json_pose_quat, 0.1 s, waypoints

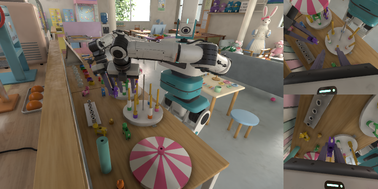R 511 -101 158, -13 38 -92, -94 -33 0, 24. L 493 31 215, -31 -35 -88, -75 66 0, 49. Base. Camera 826 596 549, -53 -70 -48, -81 59 2
{"right": {"position": [0.511, -0.101, 0.158], "rotation": [0.119, -0.798, 0.567, 0.166], "gripper": 0.024}, "left": {"position": [0.493, 0.031, 0.215], "rotation": [0.219, 0.402, -0.884, 0.100], "gripper": 0.049}, "base": [0.000, 0.000, 0.000]}

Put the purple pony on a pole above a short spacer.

{"right": {"position": [0.481, -0.036, 0.205], "rotation": [0.120, -0.791, 0.577, 0.166], "gripper": 0.000}, "left": {"position": [0.530, 0.081, 0.187], "rotation": [0.186, 0.530, -0.819, 0.120]}}
